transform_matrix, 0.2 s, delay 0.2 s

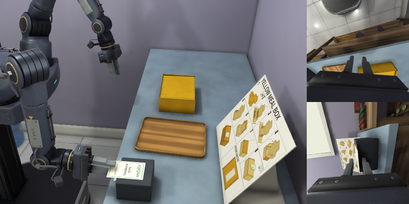R 537 -396 877, 99 1 -13, -13 0 -99, 26. L 442 122 951, 24 -9 -97, 35 94 0, 26. Base. Camera 744 -1122 1593, -9 84 -53, 99 11 2
right matrix: 0.013 -0.125 0.992 0.537 -1.000 0.001 0.013 -0.396 -0.002 -0.992 -0.125 0.877; gripper: 0.026
left matrix: -0.907 0.346 0.241 0.442 0.335 0.938 -0.089 0.122 -0.257 -0.001 -0.967 0.951; gripper: 0.026
base: 0.000 0.000 0.000

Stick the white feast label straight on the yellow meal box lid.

right matrix: 0.012 -0.124 0.992 0.537 -1.000 0.000 0.012 -0.397 -0.002 -0.992 -0.124 0.876; gripper: 0.000
left matrix: -0.906 0.346 0.242 0.442 0.334 0.938 -0.091 0.122 -0.258 -0.001 -0.966 0.951
